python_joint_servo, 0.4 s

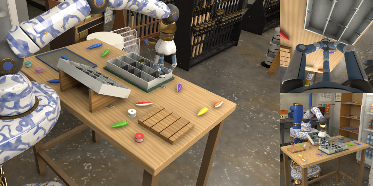R joints 12 57 -7 53 6 69 -9, 661 -153 85, 1 1 -100, 99 -15 1, 18, tips 0 -18 146, 13 7 145, -15 8 145. Torso joints 503. Base. Camera -226 -800 647, 64 56 -53, 68 -73 6
arm.servo_j([0.203, 1.000, -0.115, 0.929, 0.113, 1.211, -0.152])
arm.gripper.move(0.018)
arm.move_thumb(0.000, -0.018, 0.146)
arm.move_index(0.013, 0.007, 0.145)
arm.move_middle(-0.015, 0.008, 0.145)
torso.move(0.503)
base.move(0.000, 0.000, 0.000)

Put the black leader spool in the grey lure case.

arm.servo_j([0.153, 1.027, -0.084, 0.881, 0.088, 1.238, -0.217])
arm.gripper.move(0.003)
arm.move_thumb(0.000, -0.011, 0.143)
arm.move_index(0.004, 0.002, 0.140)
arm.move_middle(-0.006, 0.004, 0.141)
